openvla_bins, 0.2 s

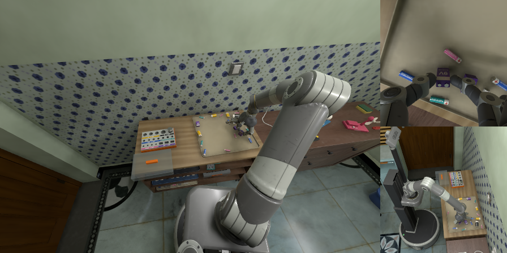R 380 33 930, 0 62 78, -59 -63 50, 24, tips 0 -26 176, 30 120 161, 0 22 178, -30 118 163. Base. Camera 1652, 0 -63 -78

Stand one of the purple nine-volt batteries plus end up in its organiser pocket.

128 128 127 128 128 128 14 128 130 128 128 126 129 128 126 128 128 126 130 128 128 128
